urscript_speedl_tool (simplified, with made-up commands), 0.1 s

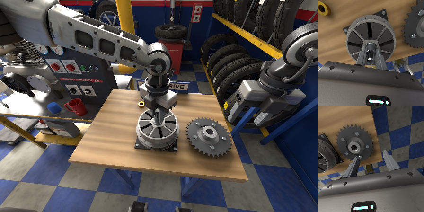R 262 276 216, 0 100 0, 99 0 -17, 66. L -4 323 267, 0 100 0, 77 0 -64, 24. Base. Head 6 45. Camera 427, 0 71 70, 100 0 0

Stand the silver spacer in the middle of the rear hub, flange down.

right: speedl(in_tool([0.000, 0.000, 0.000, 0.00, 0.00, 0.00]), a=5)
right: rq_move(102)
left: speedl(in_tool([0.000, 0.000, 0.000, 0.00, 0.00, 0.00]), a=5)
left: rq_move(165)
set_base([0.000, 0.000, 0.00])
set_head([0.00, 0.00])
